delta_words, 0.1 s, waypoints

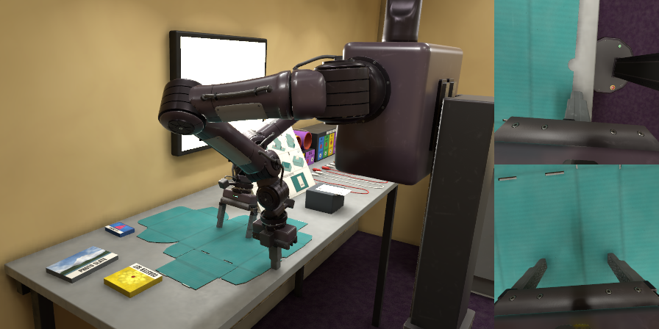R -26 537 1229, -16 97 -20, -79 0 61, 110. L 92 539 1011, 9 99 10, 79 -1 -61, 0. Base. Camera 1474, 1 25 97, 100 -3 0

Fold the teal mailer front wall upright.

R right 2 down 14 near 1 tipaway 0 open 1 L left 9 up 26 away 7 tipaway 1 open 1 B500500500
